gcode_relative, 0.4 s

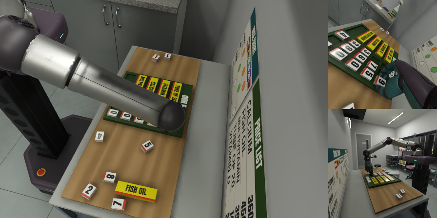R 601 -88 43, 0 0 -100, -1 100 0, 22, tips 15 28 124, 24 66 125, 6 66 125, -10 43 56, -22 42 51. Base. Camera 642 -515 682, -8 61 -79, 97 22 7

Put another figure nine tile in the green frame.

G91 G1 X0.0 Y0.0 Z0.0 A0.0 B0.0 C0.0 S28.4
M100 (thumb) -1.0 -3.8 0.2
M100 (index) 0.3 5.4 0.1
M100 (middle) 0.1 4.5 0.4
M100 (ring) 0.3 0.2 1.2
